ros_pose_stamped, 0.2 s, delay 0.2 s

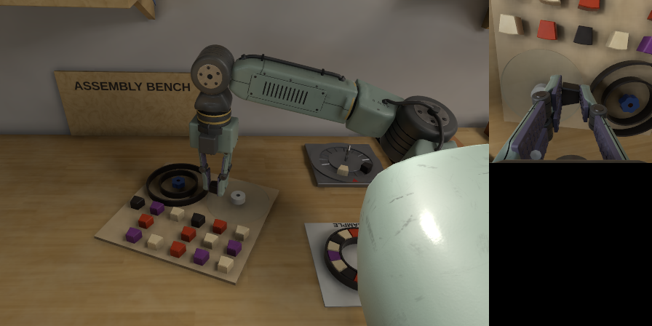R 655 284 71, 0 1 -100, 26 96 1, 21. Base. Camera 44 261 543, 82 -5 -57, -4 -100 3
pose: {position: {x: 0.6551, y: 0.2836, z: 0.0708}, orientation: {x: -0.133, y: -0.991, z: -0.003, w: 0.001}}
gripper: {position: 0.0212}
base: {forward: 0.0000, left: 0.0000, turn_left: 0.000}

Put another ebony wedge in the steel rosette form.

pose: {position: {x: 0.6924, y: 0.1955, z: 0.0714}, orientation: {x: -0.437, y: -0.900, z: 0.000, w: 0.000}}
gripper: {position: 0.0171}
